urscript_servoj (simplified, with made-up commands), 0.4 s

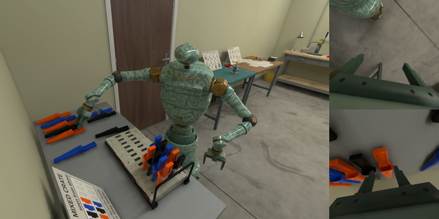R joints 75 75 -76 81 -134 55 -151, 587 -595 823, 53 -26 -81, 44 90 0, 52. L joints 9 55 -32 115 70 -94 68, 338 327 627, 0 0 -100, 0 100 0, 110. Torso joints 230. Base. Camera 1238 289 1515, -81 -31 -49, -39 92 6
right: servoj([1.3020, 1.3133, -1.3194, 1.4079, -2.3444, 0.9586, -2.6324])
right: rq_move(134)
left: servoj([0.1540, 0.9537, -0.5528, 2.0091, 1.2247, -1.6442, 1.1823])
left: rq_move(0)
set_torso([0.230])
set_base([0.000, 0.000, 0.0000])

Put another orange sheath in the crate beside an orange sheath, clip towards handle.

right: servoj([1.2222, 1.2679, -1.3308, 1.3467, -2.3554, 0.8378, -2.5599])
right: rq_move(153)
set_base([0.000, 0.000, 0.0001])
